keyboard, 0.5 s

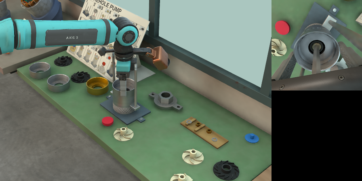R -42 869 1290, 0 100 0, 7 0 100, 91. Camera 1779, 0 57 82, 100 0 0

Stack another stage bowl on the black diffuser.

> z15
